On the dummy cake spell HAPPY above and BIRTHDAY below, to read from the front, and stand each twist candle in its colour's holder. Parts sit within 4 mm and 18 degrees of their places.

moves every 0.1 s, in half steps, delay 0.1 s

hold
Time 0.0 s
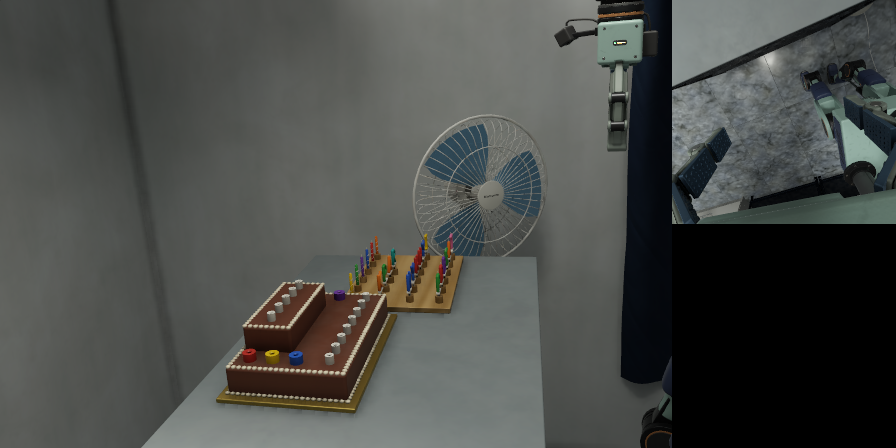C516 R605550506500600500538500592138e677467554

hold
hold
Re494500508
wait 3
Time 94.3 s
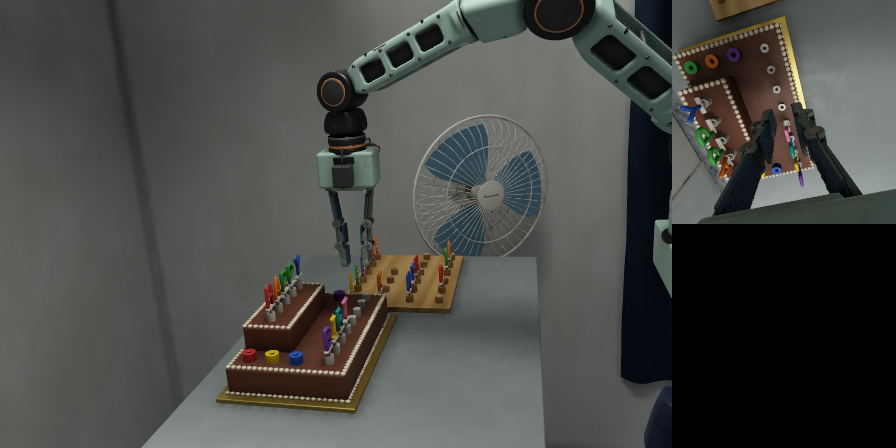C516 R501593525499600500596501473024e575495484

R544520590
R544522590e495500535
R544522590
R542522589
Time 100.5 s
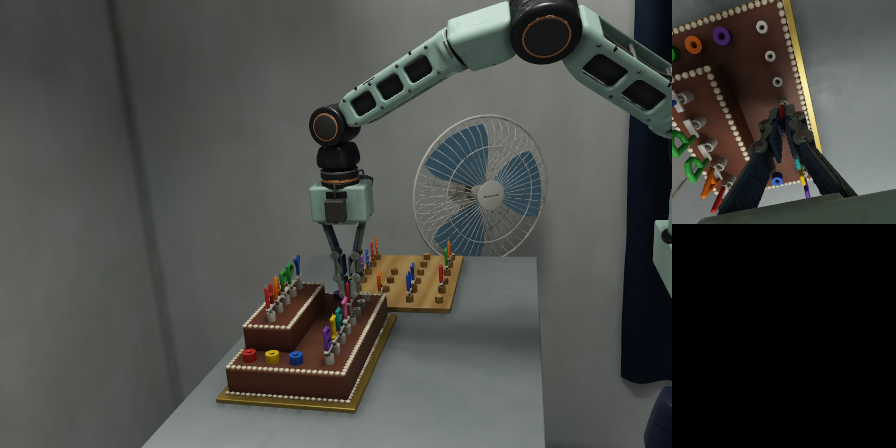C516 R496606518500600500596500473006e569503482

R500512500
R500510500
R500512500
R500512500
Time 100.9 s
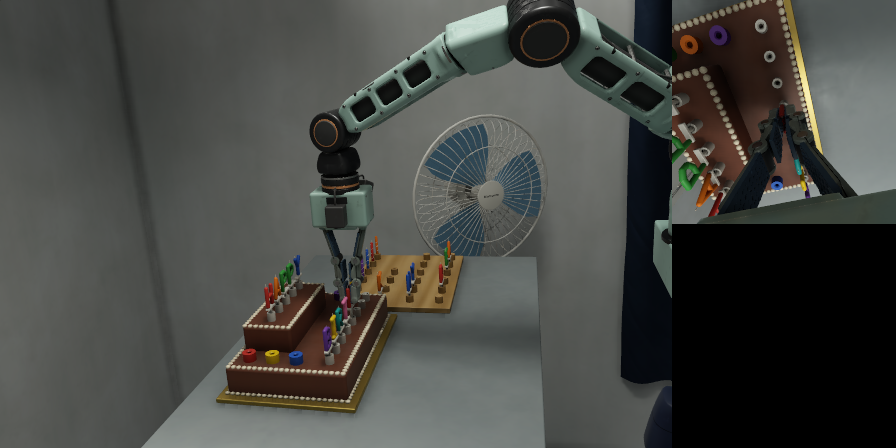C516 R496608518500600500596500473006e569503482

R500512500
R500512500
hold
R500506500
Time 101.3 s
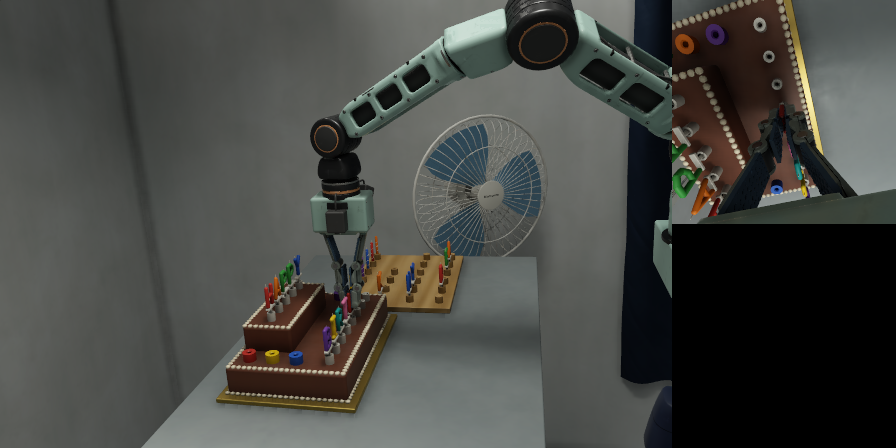C516 R496610518500600500596500473006e568504482

hold
hold
R498500500
hold
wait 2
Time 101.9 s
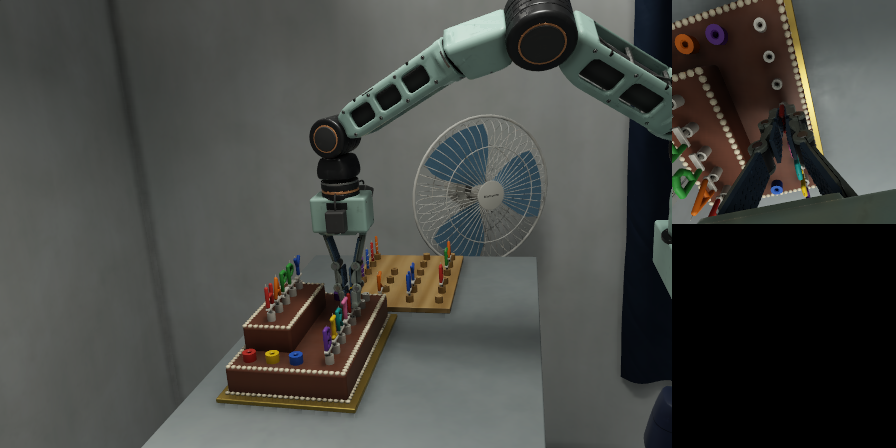C516 R496610518500600500596500473006e568504482

R500500500500500500518
hold
hold
hold
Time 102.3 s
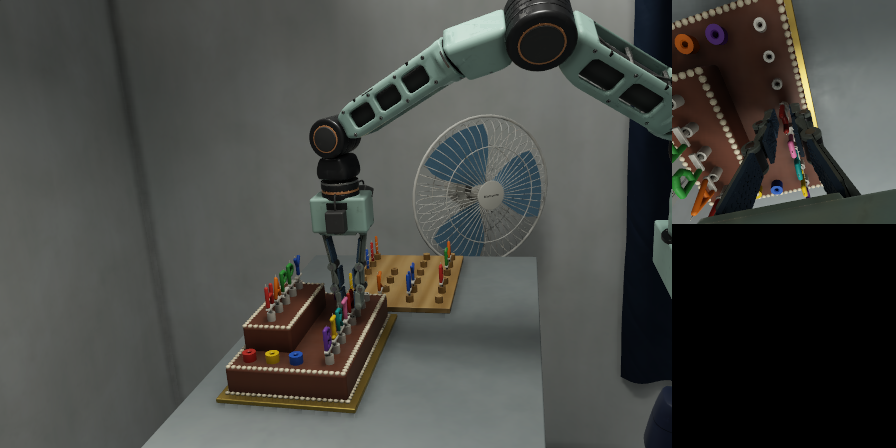C516 R496610518500600500596500473024e568504482

R500492500
R500468500
R505442505
R517422520
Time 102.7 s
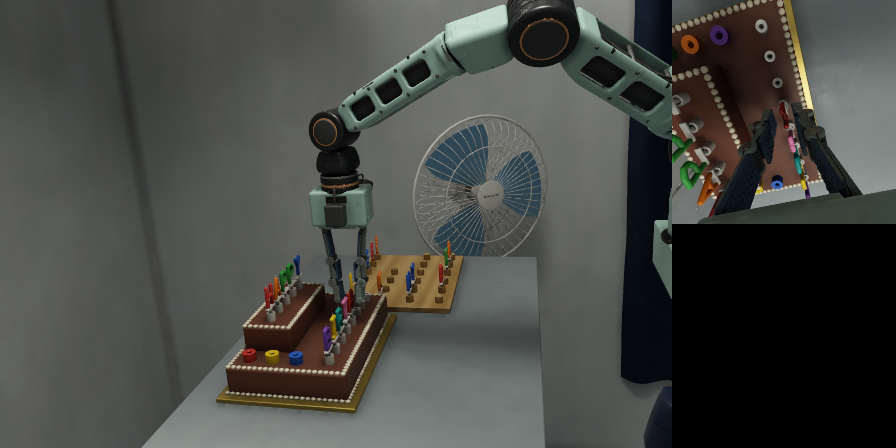C516 R496606518500600500596500473024e569503482

R534426539
R554456562
R564488575
R569510580
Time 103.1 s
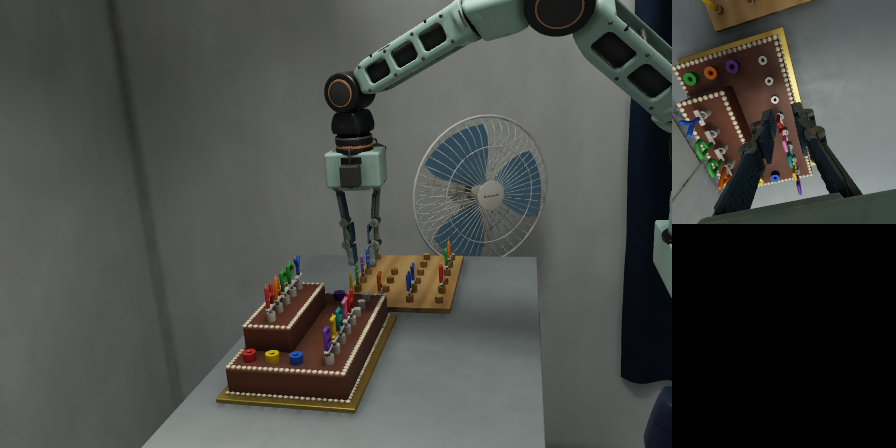C516 R505593528500600500596500473024e576494485

R569522580
R569526578e509488529
R569528578
R567528579
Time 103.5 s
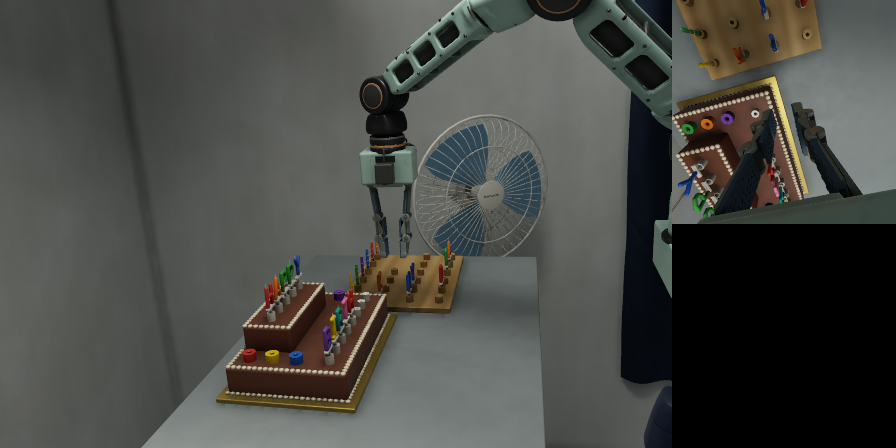C516 R521598546500600500596500473024e579489493

R569528580
R569528578
R564528575
R557526566
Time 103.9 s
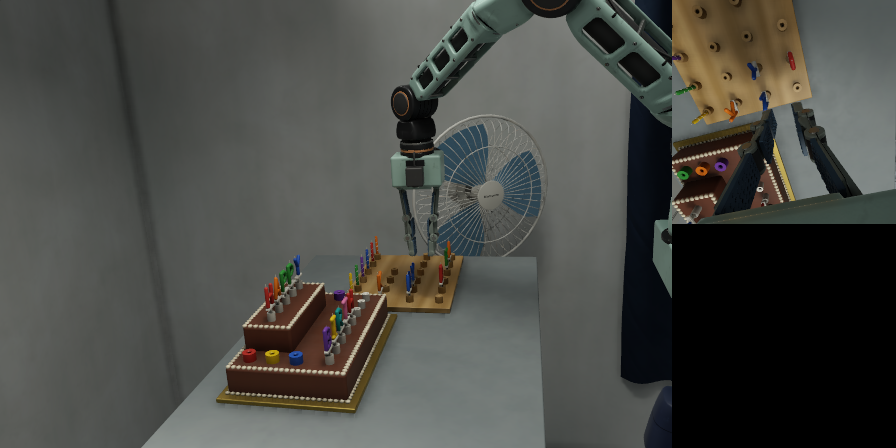C516 R536604563500600500596500473024e581488502

R545526552
R530526534
R515522518
R505512507
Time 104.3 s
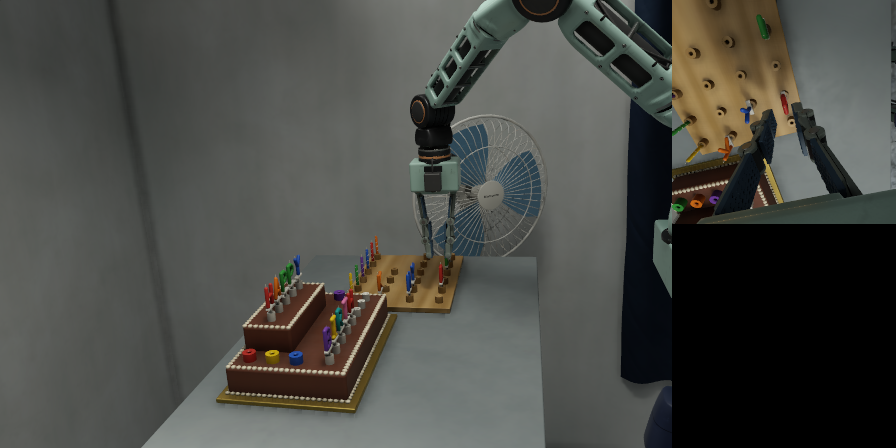C516 R544610573500600500596500473024e580489510

hold
hold
hold
R500524500
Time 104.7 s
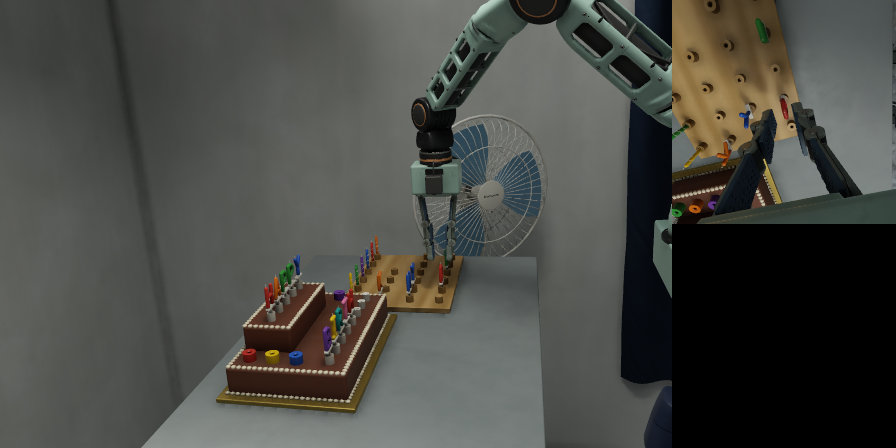C516 R544611573500600500596500473024e580489511

R502548500
R500550500
R500534500
R500518500
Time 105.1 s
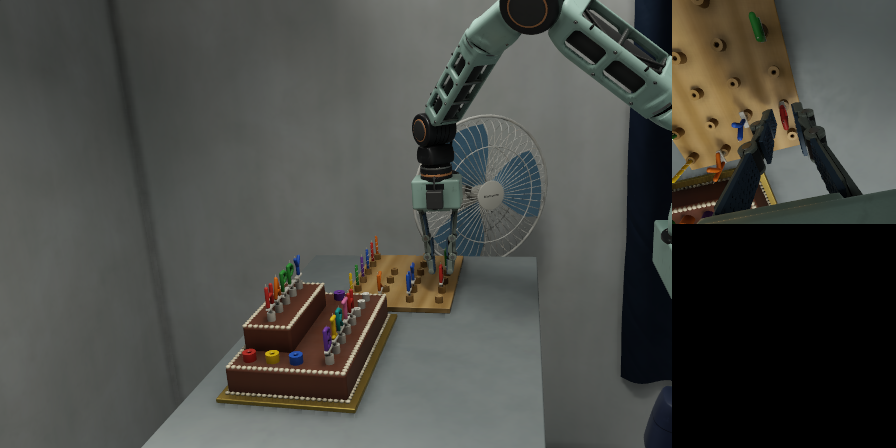C516 R545619573501600500596499473024e577493513

R500510500
hold
hold
R500500500500500500476
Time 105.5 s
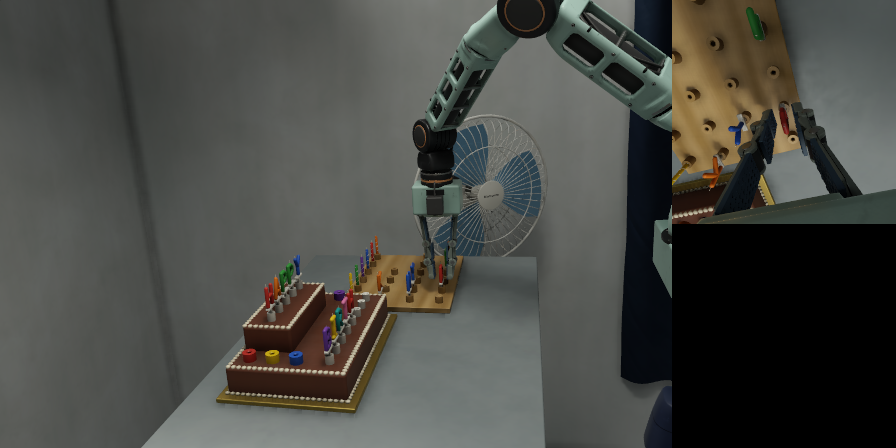C516 R545621573500600500596500473024e576494513

hold
hold
hold
hold
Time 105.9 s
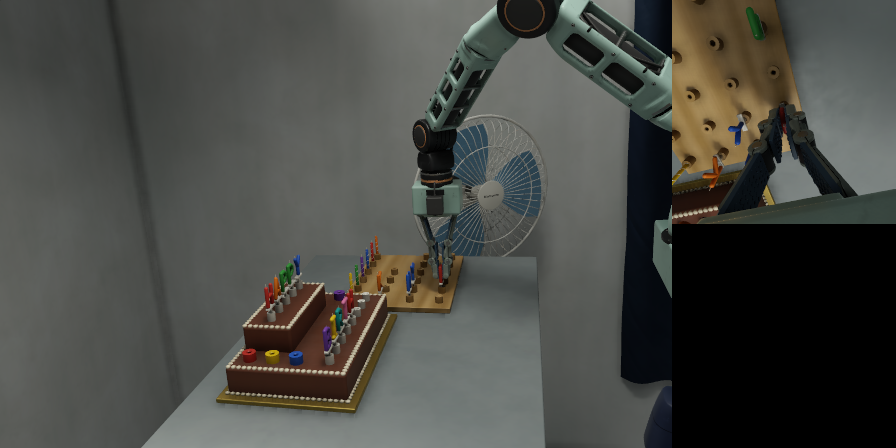C516 R545621573500600500596500473006e576494513

hold
R500496500
R500480500e504492489
R498464498e511484482
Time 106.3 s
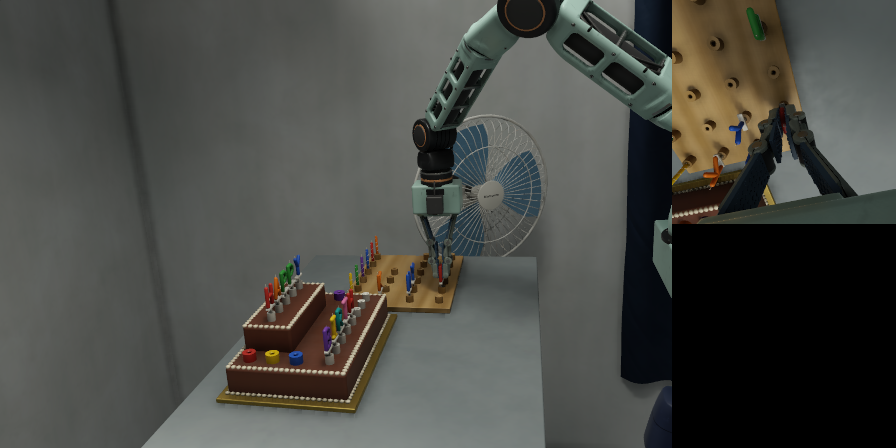C516 R545620573500600500596500473006e576494513

R483450482e514480474
R464444463e514480461
R447456444500500500500e505488455
R435472433
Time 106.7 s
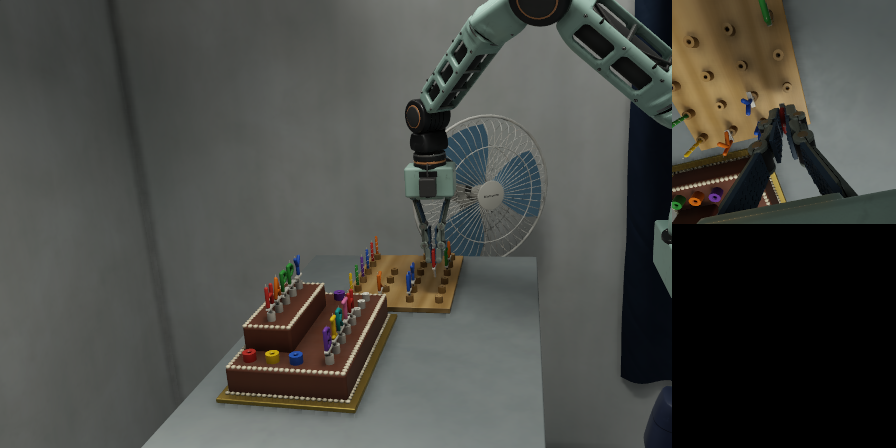C516 R539609568500600500596500473006e579490508

R430484430
R430488428
R430486428
R430486428
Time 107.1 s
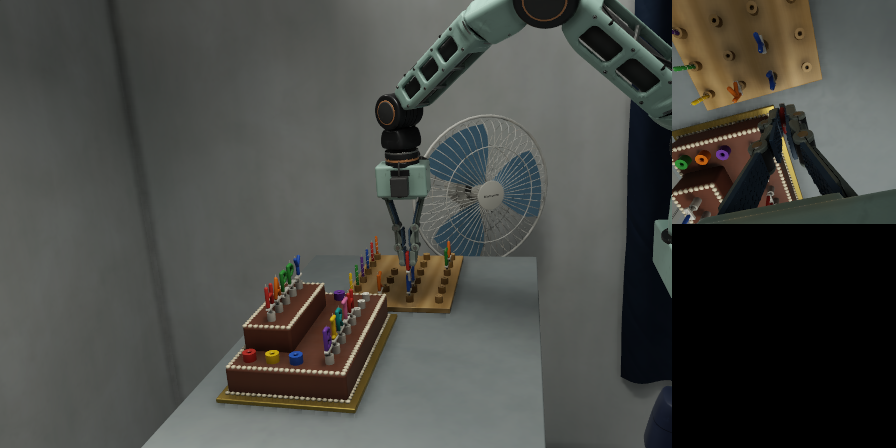C516 R522605550500600501596500473006e576492496

R430486428
R430488430
R437488435
R442492440
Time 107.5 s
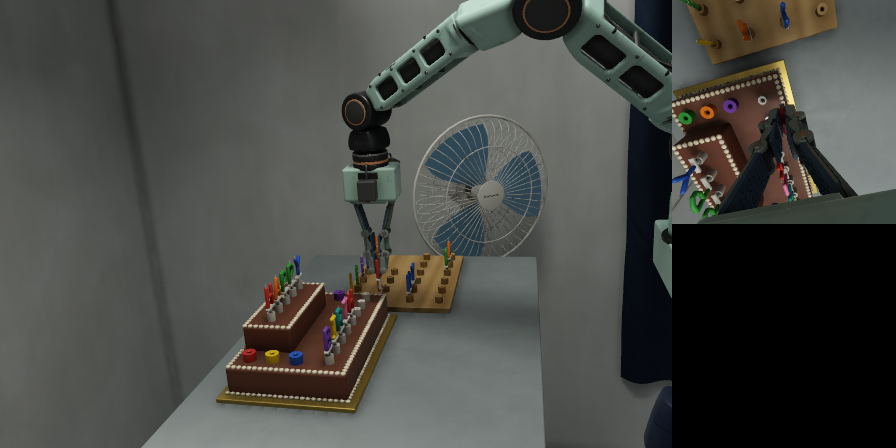C516 R509603537500600501596500473006e574495491

R452498451
R464508463
R479516479
R491518493
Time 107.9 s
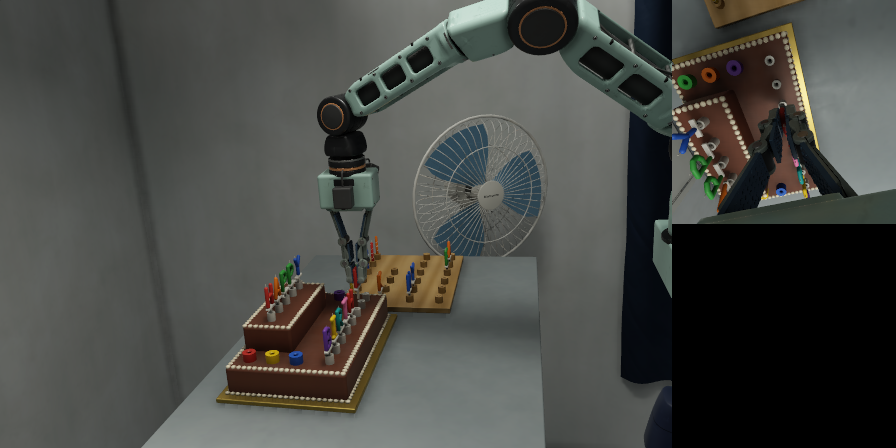C516 R499604527500600501596500473006e570500487

R498512500
Re497506494
hold
hold
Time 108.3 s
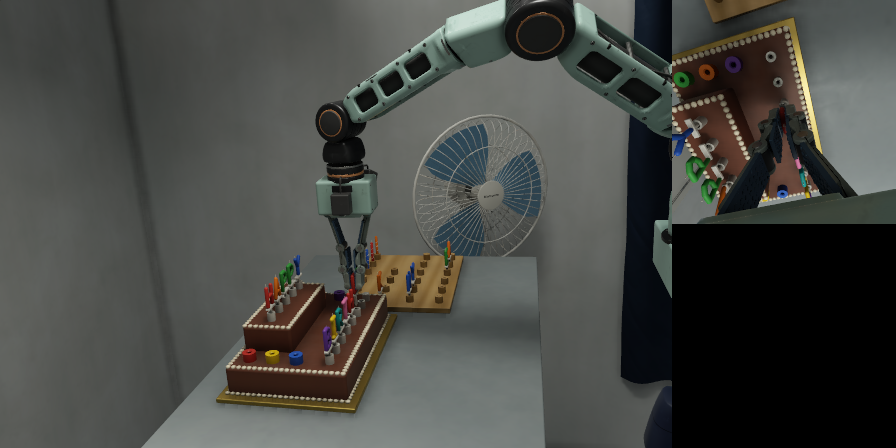C516 R499605527500600500596500473006e569501486

hold
R500502500
R500506500
R500510500
R500512500
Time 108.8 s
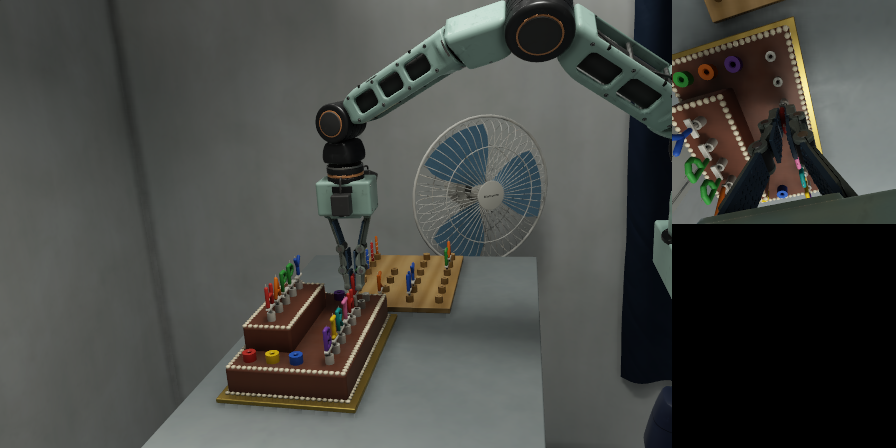C516 R499606527500600500596500473006e569502486

R500512500
R500512500
R500512500
R500514500
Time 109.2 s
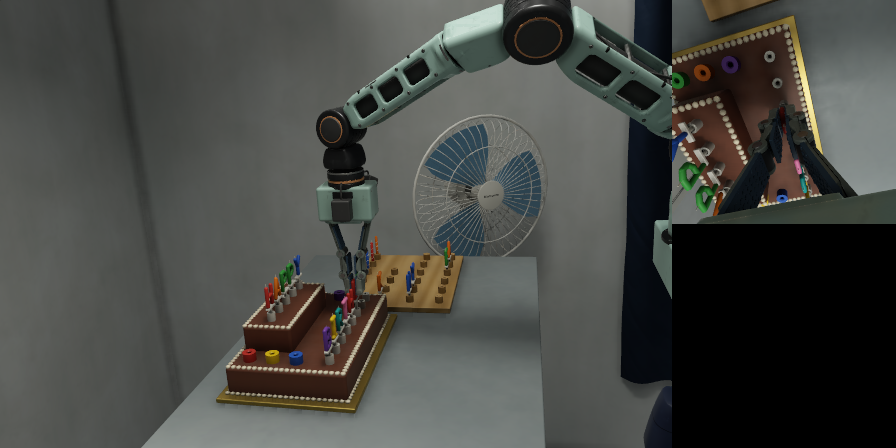C516 R499608527500600500596500473006e569503486

R500514500
R500512500
R500510500
R500506500
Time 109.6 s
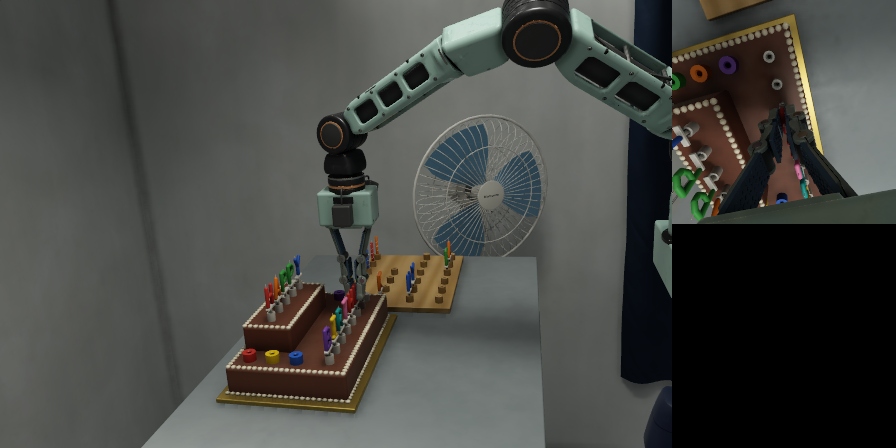C516 R499610527500600500596500473006e568503486

hold
hold
R498502500
hold
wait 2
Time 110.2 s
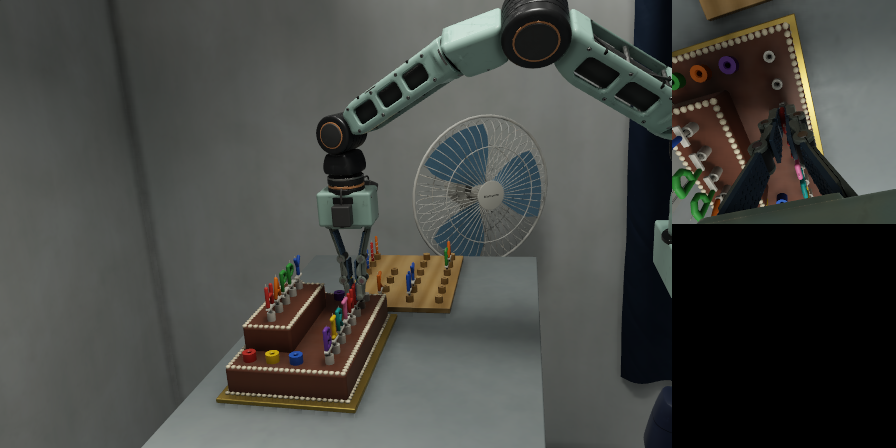C516 R499610527500600500596500473006e568504486

R500500500
hold
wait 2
R500500500500500500518
hold
